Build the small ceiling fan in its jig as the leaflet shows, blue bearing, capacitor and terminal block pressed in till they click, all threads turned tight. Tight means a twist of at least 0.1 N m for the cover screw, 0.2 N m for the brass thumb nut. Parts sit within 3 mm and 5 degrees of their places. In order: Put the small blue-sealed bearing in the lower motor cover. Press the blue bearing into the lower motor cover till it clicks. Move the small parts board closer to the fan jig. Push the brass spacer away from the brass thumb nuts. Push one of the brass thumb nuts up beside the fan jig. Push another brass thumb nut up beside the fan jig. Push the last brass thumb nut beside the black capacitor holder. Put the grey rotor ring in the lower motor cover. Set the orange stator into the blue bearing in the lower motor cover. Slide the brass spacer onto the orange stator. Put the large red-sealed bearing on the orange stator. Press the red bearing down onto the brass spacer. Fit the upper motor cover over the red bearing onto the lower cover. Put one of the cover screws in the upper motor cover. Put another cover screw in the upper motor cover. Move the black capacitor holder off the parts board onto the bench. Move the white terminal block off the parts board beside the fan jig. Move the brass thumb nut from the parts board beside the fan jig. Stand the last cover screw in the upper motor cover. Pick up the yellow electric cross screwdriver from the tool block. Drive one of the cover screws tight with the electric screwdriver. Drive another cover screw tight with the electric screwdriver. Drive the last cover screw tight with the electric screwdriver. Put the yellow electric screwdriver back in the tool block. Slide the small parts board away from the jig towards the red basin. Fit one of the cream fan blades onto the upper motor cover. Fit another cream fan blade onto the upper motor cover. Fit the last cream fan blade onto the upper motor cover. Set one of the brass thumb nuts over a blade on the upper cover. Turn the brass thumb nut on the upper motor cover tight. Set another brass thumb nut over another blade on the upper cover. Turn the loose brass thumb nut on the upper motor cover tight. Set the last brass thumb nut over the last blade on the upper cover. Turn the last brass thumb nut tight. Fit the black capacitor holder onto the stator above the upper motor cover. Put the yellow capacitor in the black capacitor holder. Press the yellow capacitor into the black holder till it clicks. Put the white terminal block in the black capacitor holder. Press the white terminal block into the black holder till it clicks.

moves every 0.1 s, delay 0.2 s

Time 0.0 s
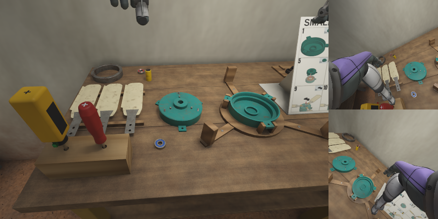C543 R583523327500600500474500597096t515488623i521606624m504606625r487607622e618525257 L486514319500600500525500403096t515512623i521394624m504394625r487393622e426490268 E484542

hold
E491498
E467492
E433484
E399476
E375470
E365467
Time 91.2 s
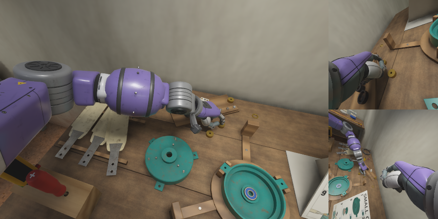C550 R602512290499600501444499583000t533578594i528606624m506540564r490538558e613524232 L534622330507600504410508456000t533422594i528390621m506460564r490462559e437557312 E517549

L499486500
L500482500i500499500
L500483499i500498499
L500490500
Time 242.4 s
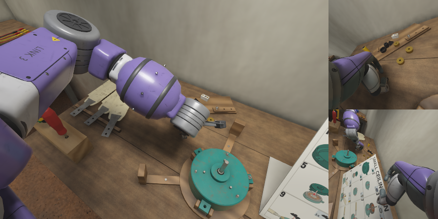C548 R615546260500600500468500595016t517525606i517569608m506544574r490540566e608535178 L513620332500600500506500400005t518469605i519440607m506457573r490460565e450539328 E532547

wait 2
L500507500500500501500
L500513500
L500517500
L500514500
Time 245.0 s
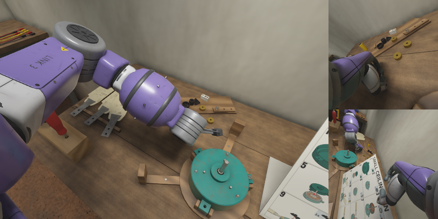C548 R615546260500600500468500595016t517525606i517569608m506544574r490540566e608535178 L513627331500600501506501400000t517465605i519442606m506457570r490460563e452544328 E532547

Lt500497499m500500497
hold
L500499500m500499498r500499499
L500496500m500499499
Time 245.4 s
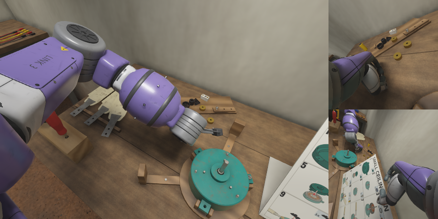C548 R615546260500600500467500595016t517525606i517569608m506544574r490540566e608535178 L513627332500600501506501400000t517464606i519443607m506457566r490460559e452544328 E532547

L500493500t501498499m500499500
L500491500i500502499m500500501
L500490500m500500502r500500501
L500491500e500492501
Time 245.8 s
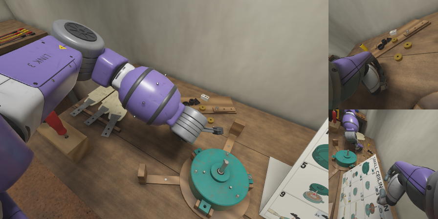C548 R615546260500600500467500595016t517525606i517569608m506544574r490540566e608535178 L513625331500600501506501400000t517464606i518443607m506456565r490459559e451543328 E532547

L500494500t500499499
hold
Lm500500501
Lr500500501
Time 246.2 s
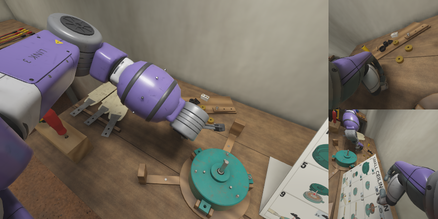C548 R615546260500600500468500595016t517525606i517569608m506544574r490540566e608535178 L513622331500600501506501400000t518465606i518443607m506456567r490459559e451540328 E532547

L500498500t500498500
L500490500
L501480499499501499500
L502474495497504496500
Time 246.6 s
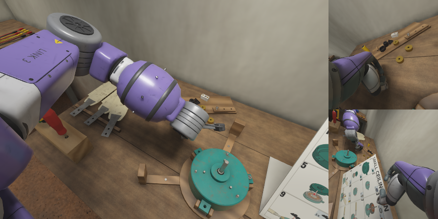C548 R615545260500600500467500595016t517525606i517569608m506544574r490540566e608535178 L513622331500600501506501400000t518465606i519443607m506456568r490459560e451540328 E532547

L503473490495507492500
L504475486493510489500e471486497
L504477484492511487500e468487495
L505479484492512487500
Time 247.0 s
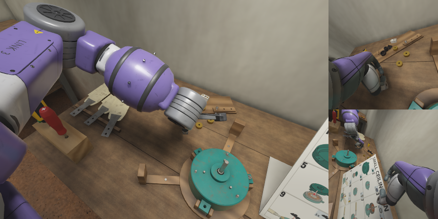C548 R615546260500600500467500595016t517525606i517569608m506543574r490540566e608535178 L514611328508600495499495400000t518465606i518443607m506456568r490459560e445536328 E532547

L505479484492512487500
L506480484491512487500
L505481485492511487500
L504485489494509490500
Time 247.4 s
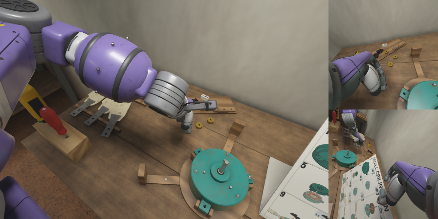C548 R615546260500600500467500595016t517525606i517569608m506543574r490540566e608535178 L517602321524595481480486403000t518465606i518443607m506456568r490459560e432532326 E532547

L503490492496506493500
L502494496
hold
L500500501499500500500
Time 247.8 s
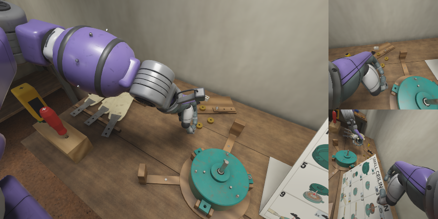C548 R615546260500600500468500595016t517525606i517569608m506544574r490540566e608535178 L519596316533590470467482407000t518465606i518443607m506456568r490459560e423532323 E532547

hold
hold
hold
hold
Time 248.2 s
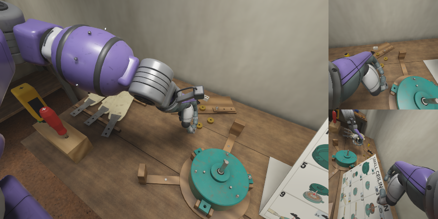C548 R615546260500600500467500595016t517525606i517569608m506544574r490540566e608535178 L519596316533589469467481408000t518465606i518443607m506456568r490459560e422531323 E532547

L500501500
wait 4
L504501501500501498500
L511502503499502496500e506499502
L517502504498503493500e508497503
L521501505498504490500e508497503
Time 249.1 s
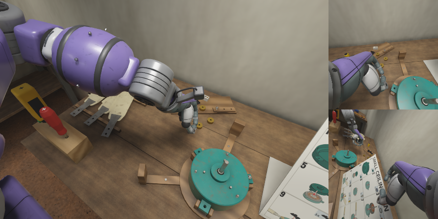C548 R615546260500600500467500595016t517525606i517569608m506544574r490540566e608535178 L519596316534589469466481408000t518465606i518443607m506456568r490459560e422532323 E532547

L522502505497505488500e507498503
L522501504496507486500e506498502
L519502502495509485500e505499501
L514502499494510485500e504496501
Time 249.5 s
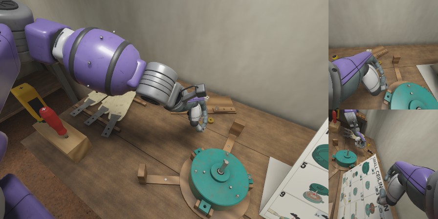C548 R615545260500600500468500595016t517525606i517569608m506543574r490540566e608535178 L528597318543583464459482411000t518465606i518443607m506456568r490459560e426530324 E532547

L510504496493511485500e503498501
L505503494493513485500e502500501
L500503491492514485500e499505500
L494506488491515486500e496512499
